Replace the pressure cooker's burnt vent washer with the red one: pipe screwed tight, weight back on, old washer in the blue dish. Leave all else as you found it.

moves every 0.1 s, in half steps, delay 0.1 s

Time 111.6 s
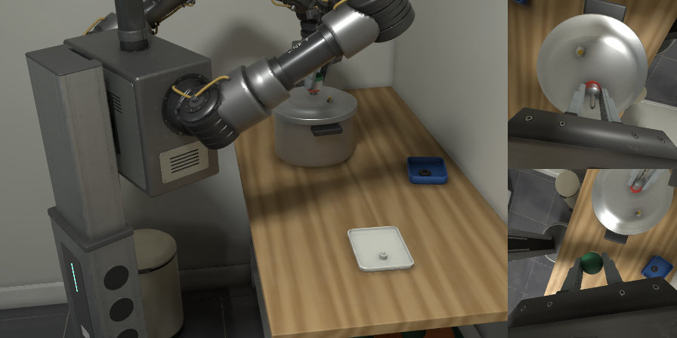C527 R532644651478594526576500564035e556577570 L535666704500600500400500490026e471581704

L500500500500546500500
L500500500500524500500
hold
hold
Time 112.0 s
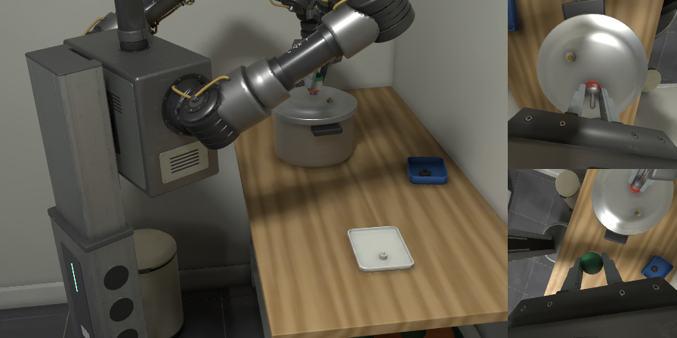C527 R532644651478594526576500564035e556577570 L535666704500600500401500515026e471579703

L500500500500502500525
hold
hold
hold
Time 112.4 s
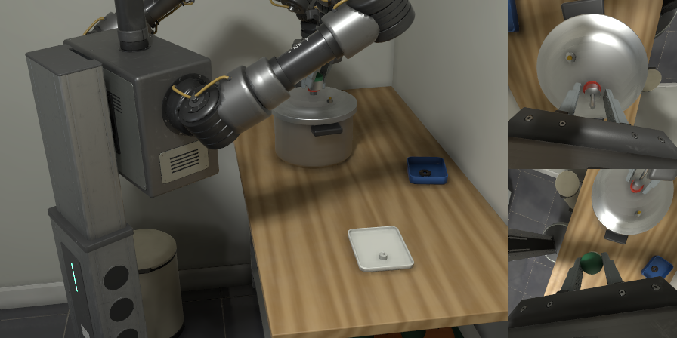C527 R532644651478594526576500564035e556577569 L535666704500600500401500516049e471579703

L500494500
L500470500
L497442501500500500540
L486424506500498500540
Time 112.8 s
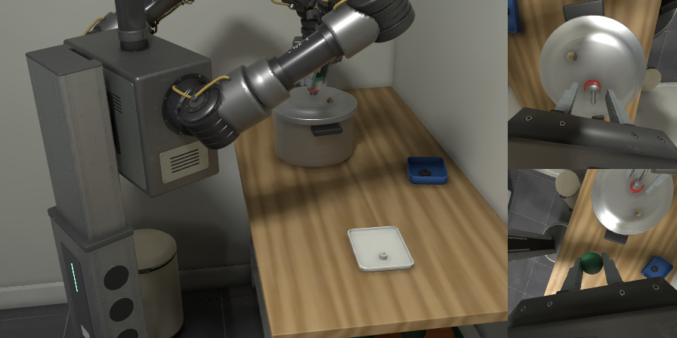C527 R532644651478594526576500564035e556577569 L535662704500600500401500516051e471578702

L470426511500496500540
L440444526500492500540
L414468537500486500528
L400484543500482500500
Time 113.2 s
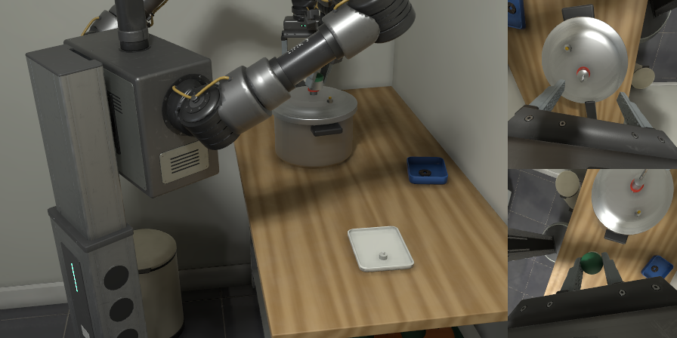C527 R532644650478594526576500564035e556577569 L527650707500600500401500512104e463569703

L397490544500482500500
L398494542500484500500
L399496541499484502500
L399498541499482502500e413500570
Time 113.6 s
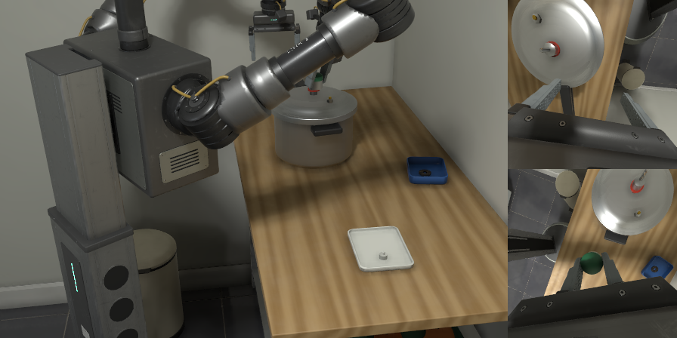C527 R532644651478594526576500565035e556577570 L507648716501600500400501500110e445562717

L400498543499482502500e413512570
L410500540499484502500
L428500531499488502500
L458500517
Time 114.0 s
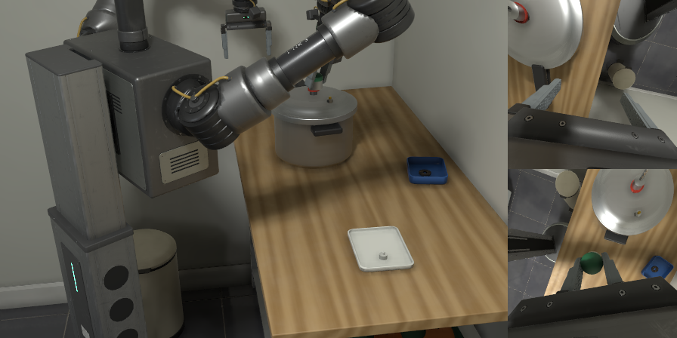C527 R532644651478594526576500564035e556577569 L488648724500600500401500489110e428563730

R501500503
R503502533 L500500500
R506502568 L502500501500498500500
R505502597
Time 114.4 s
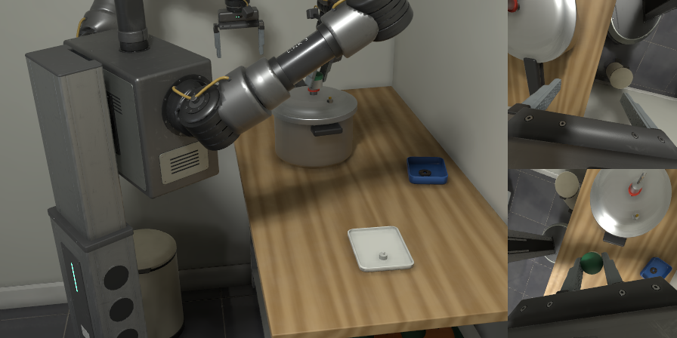C527 R532644655478594526576500565035e556577572 L484648725500600500401500487110e423563733

R504502612 L498500504500500500500
R503502614
R506502613 L499498497
R507502614
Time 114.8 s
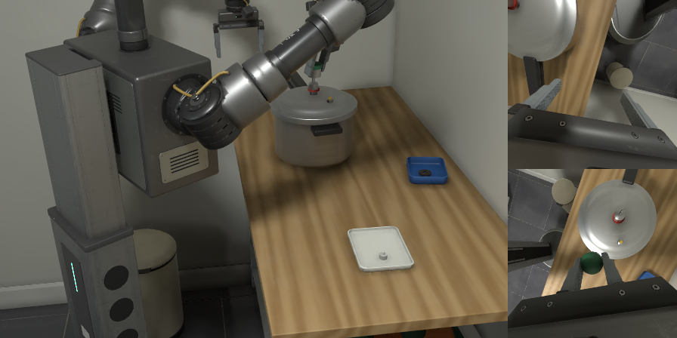C527 R533644677478594525576501565035e551577592 L484648725500600500401500487110e423563733

R507504614
R504506607
R502510593
R503520560503500499500
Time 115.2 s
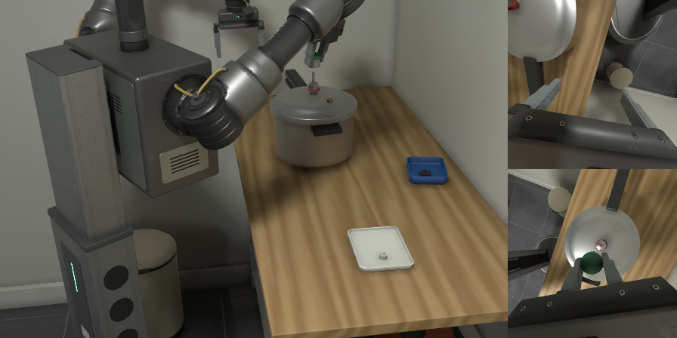C527 R534645699478594525576501565034e540579614 L484648725500600500401500487110e423563733

R503530526
R504524504
hold
hold
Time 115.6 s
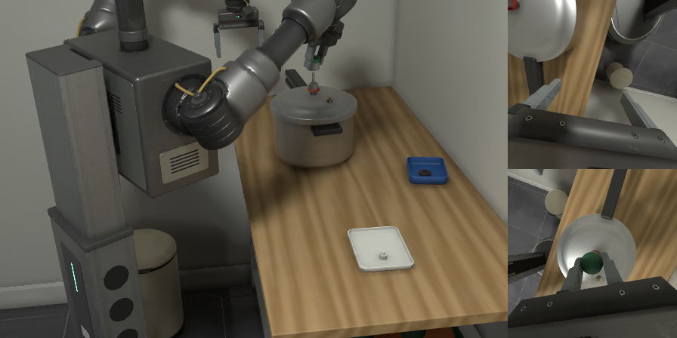C527 R535650704478594526576500565035e536583622 L484648725500600500401500487110e423563733

hold
hold
hold
R502506496
